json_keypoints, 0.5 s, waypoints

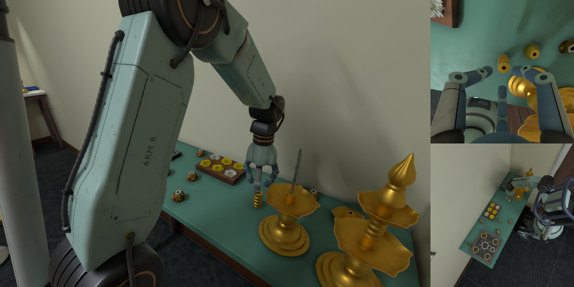R 411 -30 95, -1 -1 -100, -21 -98 1, 40, tips 0 -28 147, 24 14 147, -24 14 146. Base. Camera -81 -229 489, 72 55 -44, 61 -80 0
{"arm": {"points": [411.6, -28.2, 215.0, 416.9, -0.2, 94.6, 404.4, -59.1, 95.4], "thumb": [0.0, -28.2, 146.8], "index": [24.1, 14.4, 147.0], "middle": [-24.0, 14.4, 146.4]}, "base": [0.0, 0.0, 0.000]}

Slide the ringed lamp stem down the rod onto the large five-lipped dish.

{"arm": {"points": [414.0, -32.3, 172.1, 420.5, -2.9, 52.1, 407.5, -61.7, 52.1], "thumb": [0.0, -28.9, 146.7], "index": [24.0, 14.2, 147.0], "middle": [-24.1, 14.4, 146.4]}}
